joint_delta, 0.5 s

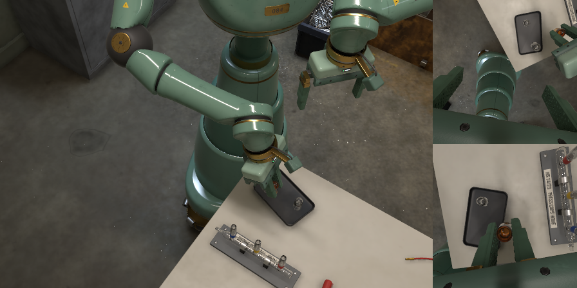R joints 44 25 -66 79 69 -75 24, 493 -103 128, 24 24 -94, 71 -71 0, 19. L joints 81 16 -89 95 115 -108 114, 411 22 310, 0 0 -100, 0 -100 0, 110. Torso joints 560. Camera 954 -367 1081, -53 15 -84, 25 97 1

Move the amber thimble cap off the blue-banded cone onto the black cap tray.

R464433473459418539535481
